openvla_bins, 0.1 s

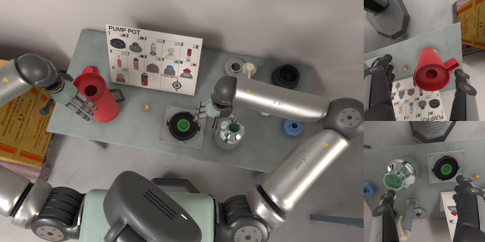R 127 -14 1014, -1 30 95, -98 -18 5, 126, tips 0 -74 145, 23 73 147, 0 73 147, -23 73 147. L -388 -68 958, 0 29 96, -85 -51 15, 126, tips 0 76 145, 23 -74 147, 0 -74 147, -23 -74 147. Base. Camera 1225, 0 -30 -95

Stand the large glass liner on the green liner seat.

143 132 126 128 128 128 255 128 128 128 128 128 128 128 128 128 128 128 128 128 128 128 128 128 128 255 128 128 128 128 128 128 128 128 128 128 128 128 128 128 128
